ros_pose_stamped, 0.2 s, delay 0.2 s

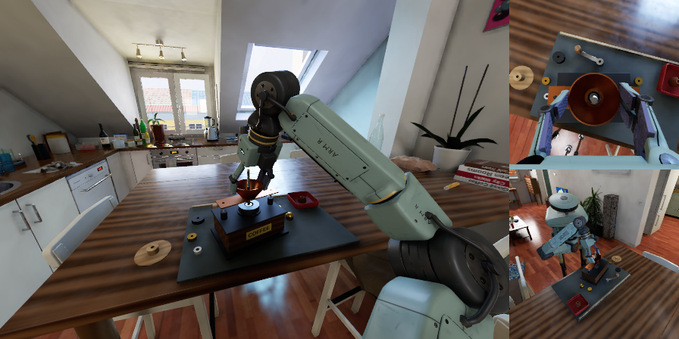R 655 131 162, 32 30 -90, 68 -73 0, 77. Base. Head 13 19. Camera 247 21 352, 92 21 -32, 22 -97 0
pose: {position: {x: 0.6550, y: 0.1308, z: 0.1622}, orientation: {x: -0.906, y: -0.359, z: -0.207, w: 0.081}}
gripper: {position: 0.0775}
base: {forward: 0.0000, left: 0.0000, turn_left: 0.000}
head: {pan: 0.226, tilt: 0.331}

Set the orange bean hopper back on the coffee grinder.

pose: {position: {x: 0.6550, y: 0.1316, z: 0.1567}, orientation: {x: -0.906, y: -0.359, z: -0.208, w: 0.081}}
gripper: {position: 0.0677}
base: {forward: 0.0000, left: 0.0001, turn_left: 0.000}
